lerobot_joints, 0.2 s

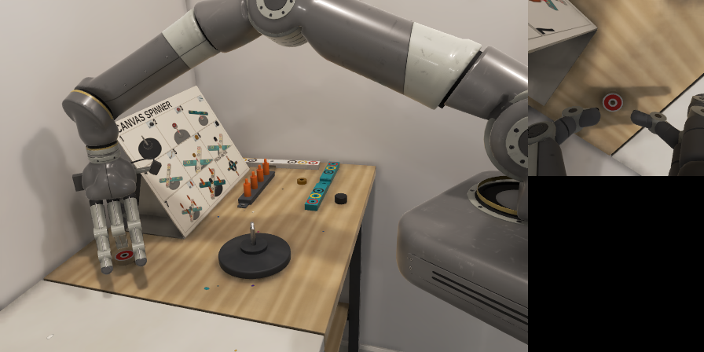R joints -22 60 21 61 -41 74 -140, 663 378 59, -1 0 -100, -94 33 1, 44, tips 0 -35 158, 30 119 162, 0 32 160, -30 120 161. Torso joints 758. Base. Camera -157 606 508, 74 -55 -39, -61 -79 -6
{"j1.pos": -21.7, "j2.pos": 60.1, "j3.pos": 20.6, "j4.pos": 60.5, "j5.pos": -40.5, "j6.pos": 74.2, "j7.pos": -139.6, "grip.pos": 29, "thumb_x.pos": 0.0, "thumb_y.pos": -34.8, "thumb_z.pos": 157.7, "index_x.pos": 30.3, "index_y.pos": 119.5, "index_z.pos": 161.6, "middle_x.pos": 0.0, "middle_y.pos": 32.0, "middle_z.pos": 160.2, "ring_x.pos": -30.3, "ring_y.pos": 119.6, "ring_z.pos": 161.5, "t1.pos": 758.0, "forward.pos": 0.0, "left.pos": 0.0, "turn_left.pos": 0.0}

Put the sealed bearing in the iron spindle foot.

{"j1.pos": -22.0, "j2.pos": 61.7, "j3.pos": 20.4, "j4.pos": 59.3, "j5.pos": -40.6, "j6.pos": 72.8, "j7.pos": -139.2, "grip.pos": 29, "thumb_x.pos": 0.0, "thumb_y.pos": -34.9, "thumb_z.pos": 158.1, "index_x.pos": 30.3, "index_y.pos": 124.4, "index_z.pos": 156.8, "middle_x.pos": 0.0, "middle_y.pos": 32.2, "middle_z.pos": 160.1, "ring_x.pos": -30.3, "ring_y.pos": 124.5, "ring_z.pos": 156.8, "t1.pos": 758.2, "forward.pos": 0.0, "left.pos": 0.0, "turn_left.pos": 0.0}
